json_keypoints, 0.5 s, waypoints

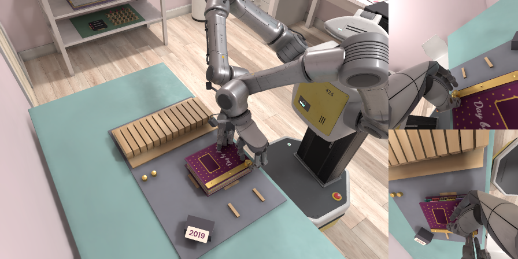R 578 29 84, 62 76 -18, -12 -14 -98, 0, tips 17 39 134, 17 63 135, 7 47 80, -11 43 71. L 522 117 70, 0 0 -100, 34 -94 0, 26, tips 15 -29 134, 26 -72 135, 7 -72 135, -11 -43 71. Base. Camera 935 540 853, -30 -59 -75, -89 45 1
{"right": {"points": [503.7, -62.7, 106.0, 579.7, 29.9, 94.0, 577.3, 27.2, 74.3], "thumb": [16.6, 39.0, 134.1], "index": [17.2, 63.0, 135.2], "middle": [6.6, 47.0, 80.1], "ring": [-10.6, 43.2, 71.4]}, "left": {"points": [522.0, 117.7, 189.9, 530.2, 95.6, 70.0, 514.3, 139.2, 69.8], "thumb": [15.1, -29.2, 133.9], "index": [25.8, -71.7, 135.3], "middle": [6.9, -72.0, 135.2], "ring": [-10.6, -43.4, 70.9]}, "base": [0.0, 0.0, 0.000]}

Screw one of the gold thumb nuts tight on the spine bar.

{"right": {"points": [504.7, -64.6, 102.4, 580.3, 28.6, 91.7, 577.9, 25.5, 70.1], "thumb": [16.4, 39.8, 134.1], "index": [17.2, 63.1, 135.2], "middle": [6.0, 50.4, 83.6], "ring": [-10.6, 43.3, 70.2]}, "left": {"points": [523.3, 118.1, 190.0, 529.4, 101.3, 70.0, 517.2, 135.0, 70.0], "thumb": [16.1, -33.2, 133.9], "index": [25.8, -65.0, 135.4], "middle": [6.9, -64.8, 135.3], "ring": [-10.6, -43.3, 70.3]}, "base": [0.1, 0.7, 0.000]}
